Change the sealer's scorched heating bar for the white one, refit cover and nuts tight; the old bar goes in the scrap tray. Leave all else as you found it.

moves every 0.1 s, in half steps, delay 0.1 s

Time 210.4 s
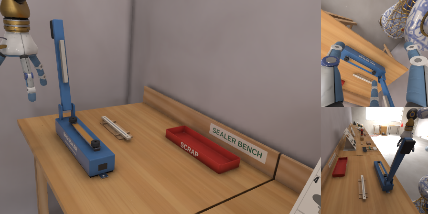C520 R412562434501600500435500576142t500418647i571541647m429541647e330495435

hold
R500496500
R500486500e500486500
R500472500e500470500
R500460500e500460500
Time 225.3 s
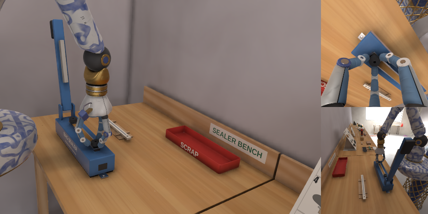C520 R460602443500600500430500572030t500477646i521511647m481512646e426473410

R500498500500608500500t500499500m499500500
R500498498500608500500m499500500
R500500500498608500500t500499500i500501500
R500500500498608500500m499500500
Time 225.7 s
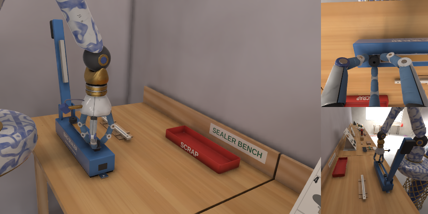C520 R460602443500600500505500600032t500476646i522512647m479512646e424471417

R500500500500608500500
R500500500500608500500
R500500500498608500500
R500498500498608500500
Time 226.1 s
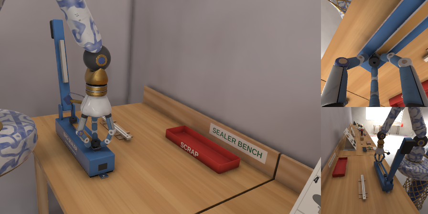C520 R460602443500600500569500572033t500475646i522513647m479512646e422471422

R500498500500608498500e491500514
R500500498500608498500
R500500498500608500500
R500500500498608500500
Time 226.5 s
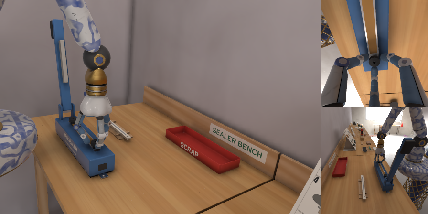C520 R460602443500600500599500488033t500475646i522513647m479512646e420470427

R500500500498606500500
R500500500500606500500
R500500500500608500500
R500500500498608498500
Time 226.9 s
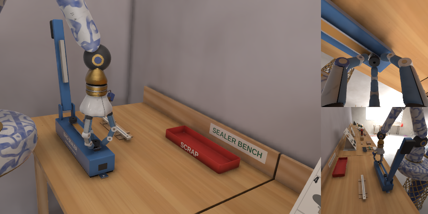C520 R460602443500600500559500420033t500475646i522513647m479512646e418470432

R500500500498608498500
R500498500500608500500
R500500500500608500500
R500502500498608500500
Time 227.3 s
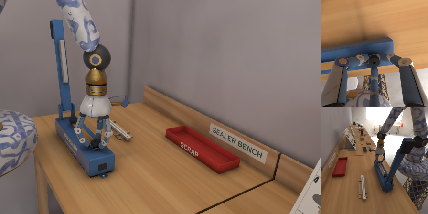C520 R460602443500600500482500402033t500475646i522513647m479512646e416471437

R498502500498602500500
R500500500498562498500
R500500500500522500500
R500500500500502500500
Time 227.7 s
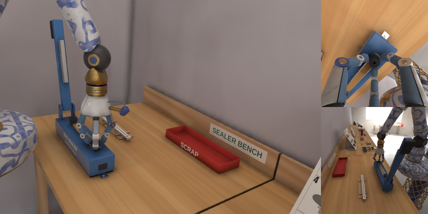C520 R460602443500600500426500433033t500475646i522513647m479512646e414472443

hold
Rt500502500i498499500m502499500
R500500498500498500500t500504500i496497500m504498500
R500500498500496500500
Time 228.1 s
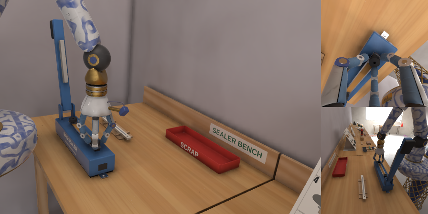C520 R460602443500600500423500436033t500475646i522513647m479512646e414472443

R500500500500494500500t500504500i496497500m504498500
R500500500500494500500t500504500i496498500m504498500
R500500500500494500500t500499500i496498500m501499500
R500500500500486500500t500501500i499500500
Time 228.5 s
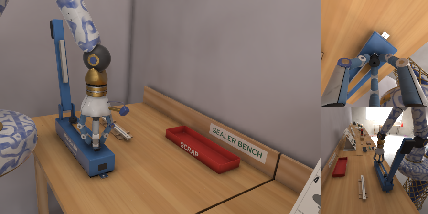C520 R460602443500600500426500433024t500479646i517510647m482510647e415472442

R500500500500450500500t500504498i495497497m505497497
R500500500500412500500t500508497i492495495m510495495
R500500500502396500500m510497496
R500498500502394502500i492493496m510497496
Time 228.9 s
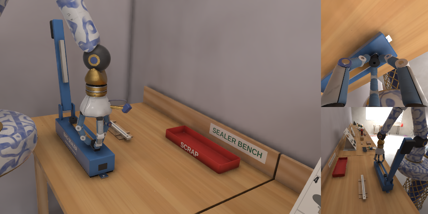C520 R460602443500600500446500416023t500480646i516510647m482509646e415472440

R500498500500392502500t500507497i491492495m511497495
R500500500500392500500t500508497m512496495e511496470
R500498500502394500500
R500498500502394500500
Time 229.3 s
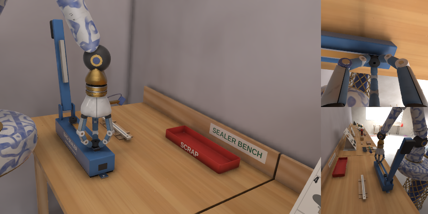C520 R460602443500600500524500403022t500481646i516510646m483509646e418471434

R500500500500392502500m511497496
R500498500500392502500
R500498500502394502500
R500500500502392500500
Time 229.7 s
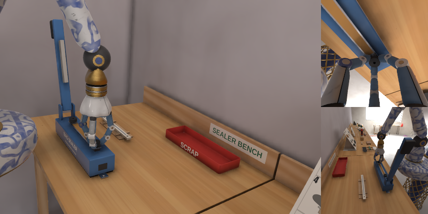C520 R460602443500600500591500459022t500481646i516509646m483509646e420470429

R500500500502392500500
R500500500500394500500
R500500500500394500500
R500500500500392502500
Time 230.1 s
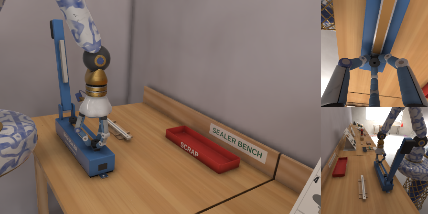C520 R460602443500600500592500538021t500481646i516509646m484509646e421471424

R500500500500392502500
R500500500502392500500
R500500500502394500500
R500500500500394500500
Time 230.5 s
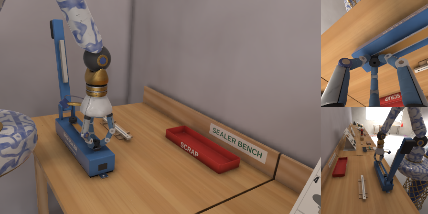C520 R460602443500600500535500593021t500481646i516509646m484509646e423471419

R500500500500392500500
R500500500500392502500
R500500500500394502500e515510465
R500500500500392500500
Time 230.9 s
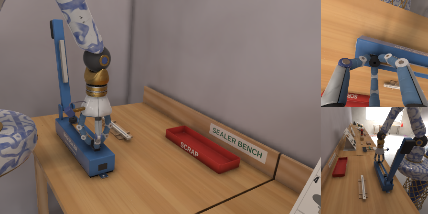C520 R460602443500600500457500590021t500481646i517509646m484509646e426472413

R500500500502392500500
R500500500502392500500
R500500500502392500500i490491494m511497495
R500500500500400500500
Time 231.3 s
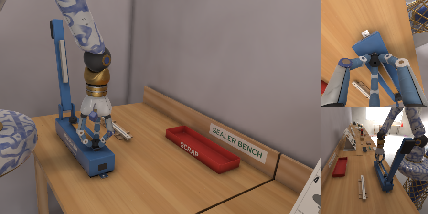C520 R460602443500600500405500530021t500481646i517509646m484509646e428475406

R500500500500438500500
hold
hold
hold
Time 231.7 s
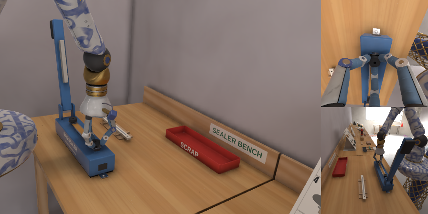C520 R460602443500600500402500483021t500481646i517509646m484510646e430477401

R500500500500502500500t500504499i495496498m505498498
R500500500500510500500t500501500i499500500m500499500
R500498500500548500500t500499500i501500500m499500500
R500498500500588500500t500498500i501501500m499501500
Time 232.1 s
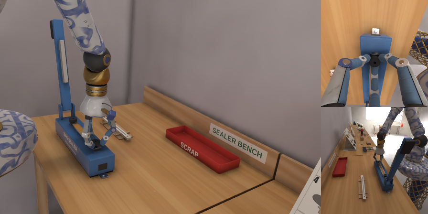C520 R460602443500600500400500491023t500480647i518509647m484510646e430476402

R500498500500606500500i502501500m498501500
R500498500498608500500t500497500i502502500m497501500
R500500500498608500500m497501500
R500500500500608500500
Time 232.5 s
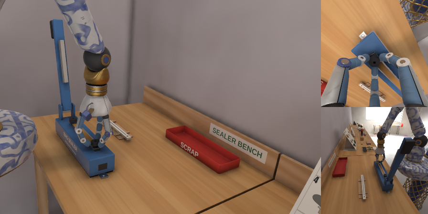C520 R460602443500600500423500564029t500477647i520510647m481511646e427474408

R500500498500608500500i501501500m498501500
R500500498498608500500t500499500i501501500
R500500500498608500500
R500498500500608500500
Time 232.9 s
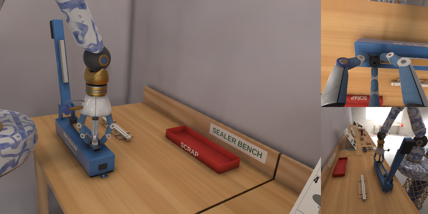C520 R460602443500600500494500600032t500476647i521512647m479512646e424472415

R500498500500608500500i500501500m499500500
R500500500498608500500
R500500500498608500500e495498520
R500500500500608500500
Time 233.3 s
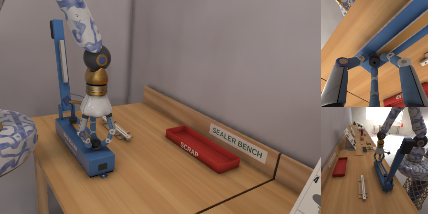C520 R460602443500600500569500572033t500475647i522512647m478512646e422471421

R500500500500608500500
R500500500498608500500
R500500500498608500500
R500500500500608498500
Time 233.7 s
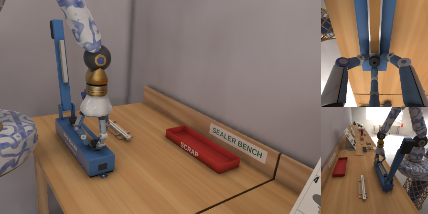C520 R460602443500600500600500509033t500475647i521513647m478512646e421470425

R500498500500608498500
R500498500498608500500
R500500500498608500500
R500500500498608500500
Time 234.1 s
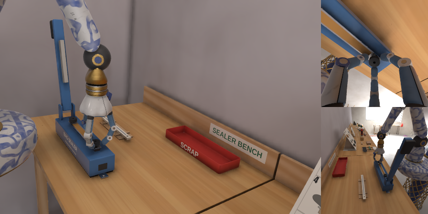C520 R460602443500600500575500433033t500475647i521513647m478512646e419470431

R500500498500608500500
R500500498500608498500
R500500500498608498500e491502518
R500500502498608500500
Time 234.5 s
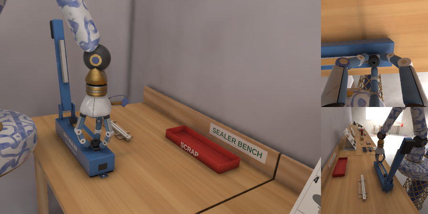C520 R460602443500600500502500400033t500475647i521513647m478512646e417471436

R500502500500608500500
R500502500500600500500
R500500500498562500500
R500500500498522500500
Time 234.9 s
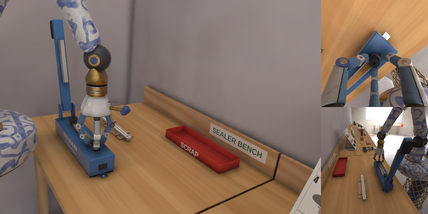C520 R460602443500600500426500433033t500475647i521513647m478512646e415472440

hold
hold
R498500500500496500500t500503500i497498500m502499500
Rt500505500i495497500m504498500
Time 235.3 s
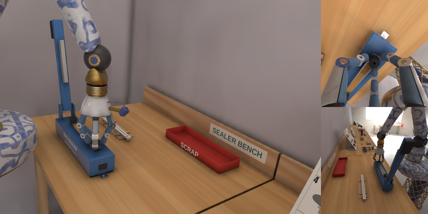C520 R460602443500600500423500436033t500475647i521513647m478512646e415472442

R500498498500496498500t500505500m504498500
R500498500500494500500t500505500i495497500m504498500
R500500500500492500500t500500499i495497500m504498500
R500500500500484500500t500500499i499499499m504498500
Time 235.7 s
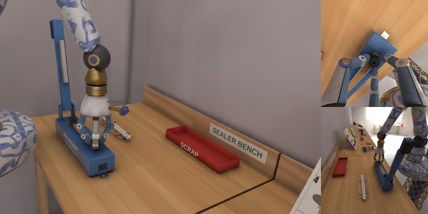C520 R460602443500600500426500433024t500479647i517510647m482510647e415472441

R498500500502450500500t500504499i497498498m503499499
R500500500502414500500t500509498i493495496m506497497
R500500500500396500500t500511496i488492494m510496495
R500500500500392500500t500511496i488491494m511495495
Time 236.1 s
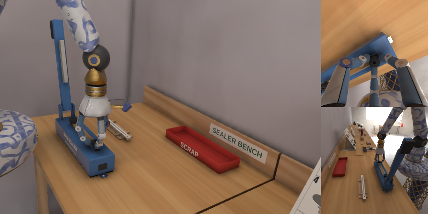C520 R460602443500600500463500407022t500480647i516510647m483509647e416471439

R500500500500392502500t500510496m511496495
R500500498500392502500t500509496i489490494
R500500500502392502500
R500500500502394500500
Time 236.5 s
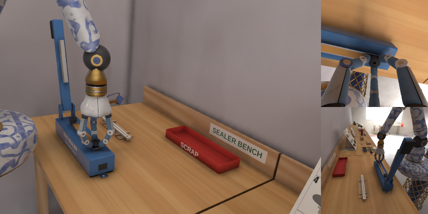C520 R460602443500600500543500410021t500481647i516510647m483508646e418471434

R500500500502394500500
R500500500500392502500
R500500500500392502500
R500500500502392500500i489490494m512497495
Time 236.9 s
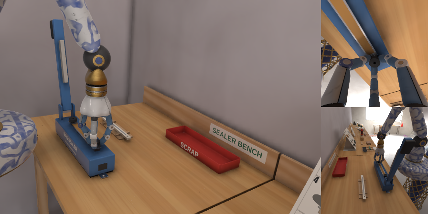C520 R460602443500600500595500469021t500481647i516510647m483509646e419471429

R500500500502392500500
R500500500500392500500
R500500500500392502500
R498500500500392502500e513504469
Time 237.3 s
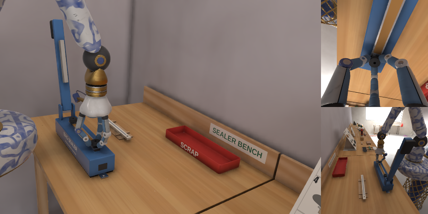C520 R460602443500600500588500548021t500481647i516510647m484509646e421471424

R498500500500394500500i490489494
R498500500502394500500
R498500502502394502500
R498500500500392502500
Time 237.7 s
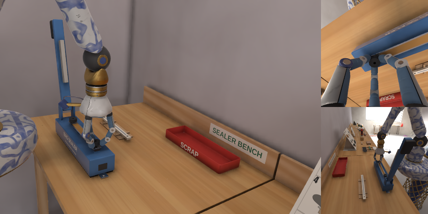C520 R460602443500600500536500593021t500481647i516510647m484509646e423471418

R498500500500392500500
R498500500500394500500
R498500500500394500500
R498500500500392500500
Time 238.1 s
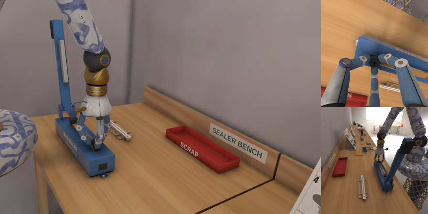C520 R460602443500600500448500585021t500481647i516510647m484509646e426473412

R498500500502392500500
R498500500502394502500
R500500500500394500500
R500500498500400500500m511498495
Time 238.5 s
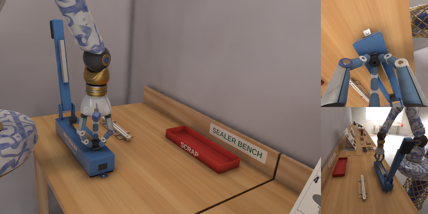C520 R460602443500600500405500530021t500481647i517509647m484509646e428475406

R500500500500438500500
R500500500500478500500
hold
Rt500506497i492492495m507499497
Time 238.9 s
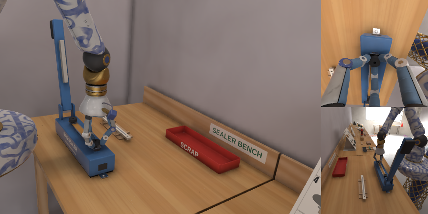C520 R460602443500600500402500482021t500481647i517509647m485510646e430476401

Rt500505498i494494497m505499498
R500500498500504500500t500502499i498498499m502500499
R500500498502512500500t500499500i501500500m499500500
R500500500500548500500t500499500i501501500m499500500
R500498500500588500500t500498500i501501500m499501500
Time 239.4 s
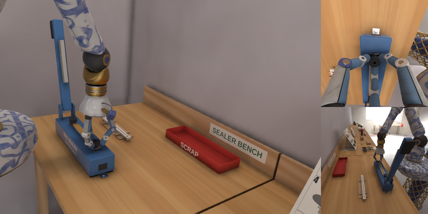C520 R460602443500600500401500486024t500480647i518510647m484510646e430476401

R500498500500606500500t500498500i502502500m498501500e489488526
R500498500500608500500t500496500i504503500m496502500
R500500500500608500500t500497500m496502500
R500500500498608500500i502501500m497501500
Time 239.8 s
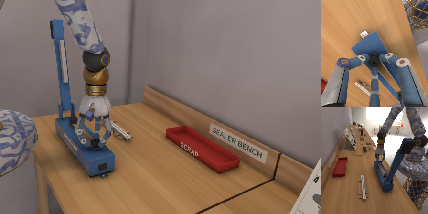C520 R460602443500600500417500556029t500477647i520511647m481512646e427474407

R500500500498608500500
R500498500500608500500i499500499
R500500500500606500500
R500500500500606500500
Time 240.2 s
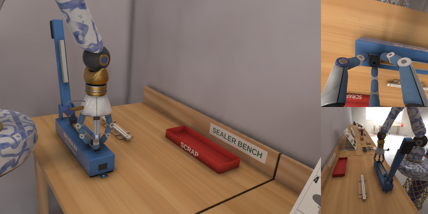C520 R460602443500600500485500599034t500475647i522512647m479513646e424472414

R500500500498608500500
R500500498498608500500
R500500500500608500500
R500498500500608500500
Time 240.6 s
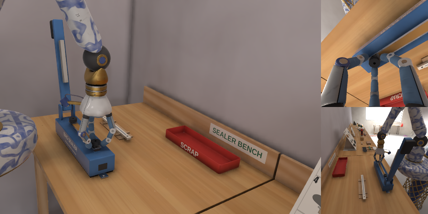C520 R460602443500600500561500579033t500475647i521512646m479513646e422471421

R500498500500608500500
R500500500498608500500
R500500500498606500500
R500500500500608500500
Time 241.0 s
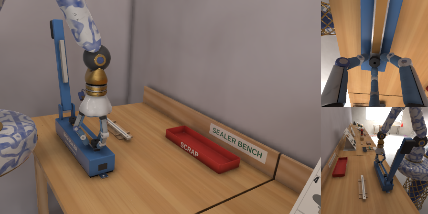C520 R460602443500600500598500519033t500475647i521512646m479513646e421470426

R500500498500608498500
R500500498498608498500e493500516
R500500500498608500500
R500500500500608500500
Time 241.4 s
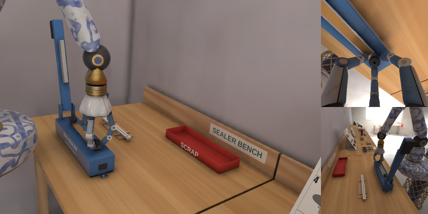C520 R460602443500600500574500433033t500475647i521512646m479513646e419470430

R500500500500606500500
R500498500498608500500
R500498500498608500500
R498500500498608498500
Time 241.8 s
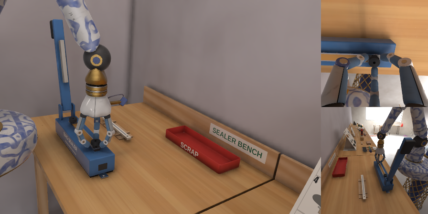C520 R460602443500600500502500400033t500475647i521512646m479513646e417471435

R498502500498608498500
R500502500500600500500
R502502500500562500500
hold
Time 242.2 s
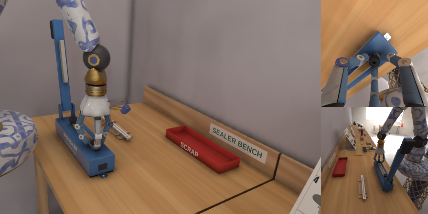C520 R460602443500600500430500429033t500475647i521512646m479513646e415472441

hold
hold
Rt500505500i496498500m504497500
R500498500500496500500
